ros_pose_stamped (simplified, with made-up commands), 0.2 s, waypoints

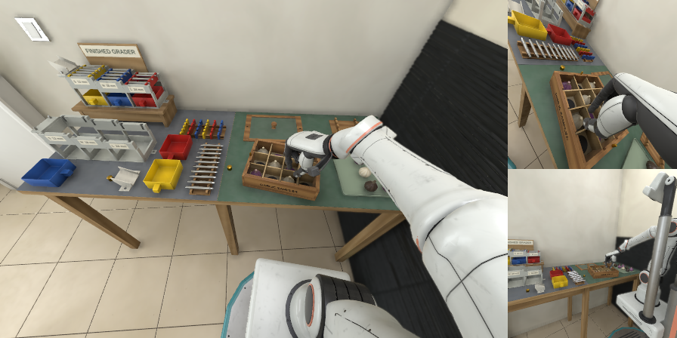R 454 96 103, 7 5 -100, 76 64 9, 4, tips 21 48 176, 22 85 178, 9 61 104, -14 57 92, -31 57 83. Base. Camera 15 169 614, 63 10 -77, 16 -99 0
pose: {position: {x: 0.4543, y: 0.0964, z: 0.1030}, orientation: {x: 0.423, y: 0.905, z: 0.039, w: 0.022}}
gripper: {position: 0.0039}
thumb: {thumb_x: 0.0215, thumb_y: 0.0476, thumb_z: 0.1764}
index: {index_x: 0.0222, index_y: 0.0847, index_z: 0.1782}
middle: {middle_x: 0.0093, middle_y: 0.0610, middle_z: 0.1045}
ring: {ring_x: -0.0139, ring_y: 0.0569, ring_z: 0.0921}
little: {little_x: -0.0309, little_y: 0.0568, little_z: 0.0826}
base: {forward: 0.0000, left: 0.0000, turn_left: 0.000}

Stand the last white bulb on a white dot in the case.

pose: {position: {x: 0.4656, y: 0.0610, z: 0.1074}, orientation: {x: 0.423, y: 0.905, z: 0.038, w: 0.019}}
gripper: {position: 0.0042}
thumb: {thumb_x: 0.0216, thumb_y: 0.0475, thumb_z: 0.1764}
index: {index_x: 0.0225, index_y: 0.0838, index_z: 0.1781}
middle: {middle_x: 0.0088, middle_y: 0.0613, middle_z: 0.1050}
ring: {ring_x: -0.0139, ring_y: 0.0570, ring_z: 0.0932}
little: {little_x: -0.0306, little_y: 0.0559, little_z: 0.0837}
base: {forward: -0.0001, left: 0.0000, turn_left: 0.000}
